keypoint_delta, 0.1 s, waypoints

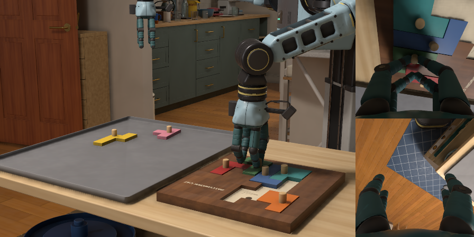R -107 159 1799, -1 100 1, 11 1 -99, 112, tips 19 -66 131, 19 66 131, -19 66 131, -19 -66 131. L 151 347 1102, 0 100 7, -42 6 -91, 7, tips 18 11 130, 19 -12 131, -19 -4 128, -19 6 128. Base. Camera 1188, 0 23 97, 100 1 0

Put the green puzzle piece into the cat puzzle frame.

R499500499501500500501500500i500500500m500500500r500500500 L497504505505500500499502487t500483492i500529483m500519488r500481489 B500500500
